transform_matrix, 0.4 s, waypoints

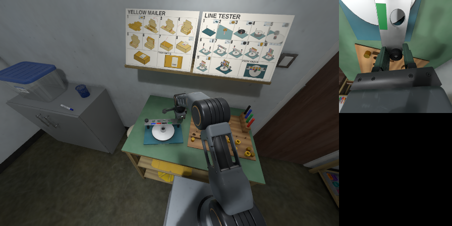R 553 238 110, 1 0 -100, 88 48 1, 34. Base. Camera 16 184 774, 65 15 -74, 22 -98 0
matrix: -0.481 0.877 0.009 0.553 0.877 0.481 -0.002 0.238 -0.006 0.007 -1.000 0.110; gripper: 0.034
base: 0.000 0.000 0.000

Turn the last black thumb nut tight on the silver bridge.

matrix: -0.481 0.877 0.009 0.554 0.877 0.481 -0.002 0.237 -0.006 0.007 -1.000 0.109; gripper: 0.016
